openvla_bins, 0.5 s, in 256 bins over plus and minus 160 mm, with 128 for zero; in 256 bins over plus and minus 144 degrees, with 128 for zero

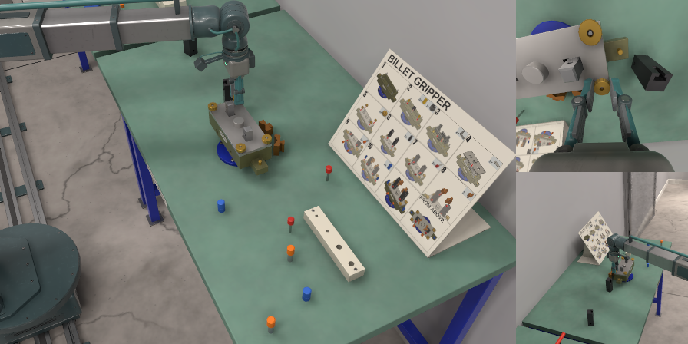R -56 -206 1449, 0 69 73, -32 -69 65, 23. Base. Camera 1027, 0 -69 -73

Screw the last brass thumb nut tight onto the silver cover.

128 128 128 128 111 109 102 128 128 128
